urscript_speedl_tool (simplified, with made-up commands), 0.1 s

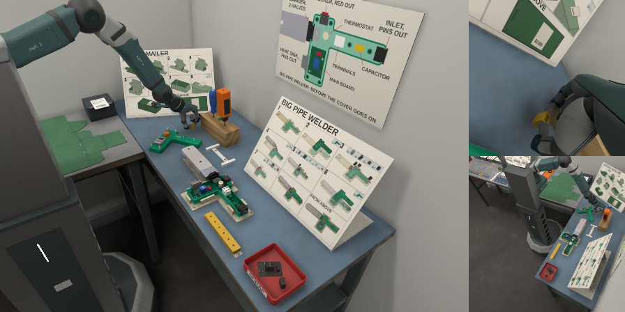R -169 698 1120, 19 98 -8, 57 -5 82, 7, tips 17 30 107, 18 62 108, 6 44 66. Base. Camera 1520, 1 61 80, 100 -1 0

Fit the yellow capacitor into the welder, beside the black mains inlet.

speedl(in_tool([-0.019, 0.005, -0.093, 0.00, 0.00, 0.00]), a=5)
rq_move(242)
set_thumb([0.000, 0.000, 0.000])
set_index([0.000, 0.000, 0.000])
set_middle([0.000, 0.000, 0.000])
set_base([0.000, 0.000, 0.00])
